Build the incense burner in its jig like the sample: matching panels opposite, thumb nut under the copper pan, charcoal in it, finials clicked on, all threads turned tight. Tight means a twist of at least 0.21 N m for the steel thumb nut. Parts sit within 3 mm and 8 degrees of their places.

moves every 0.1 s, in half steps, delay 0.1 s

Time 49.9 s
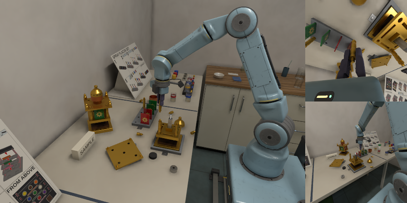C527 R516614460500600501549501413012e578519438

R569500416
R567500420500502498500
R555504435
R539508453
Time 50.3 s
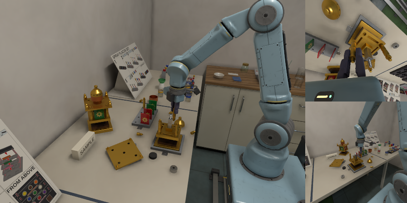C527 R531615443500600501549501413012e589512426

R519510476
R507508491
hold
hold
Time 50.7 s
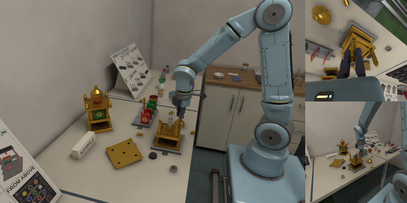C527 R535617438501600501549500413012e593510422

hold
R498502502
R498504502500500502500
R500506500
R502508500
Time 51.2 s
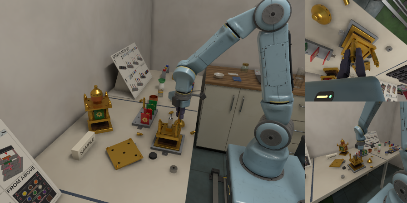C527 R535617438500600501549501413012e592510423

R500510500
R500512500
R500510500
R500508500
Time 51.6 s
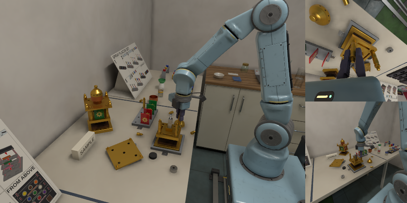C527 R535620438500600501549500413012e591511423

R500506500
hold
hold
R500502500498498500510
hold
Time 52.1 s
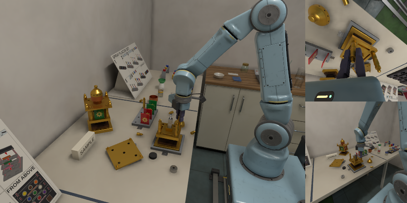C527 R535620438500600501549501413012e590511424

R500500500500500500500
hold
hold
hold
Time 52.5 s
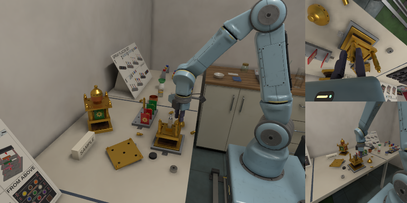C527 R535621438500600500549500413022e590511424

R500496500
R500486498
R501466496
R500448498
R497436504
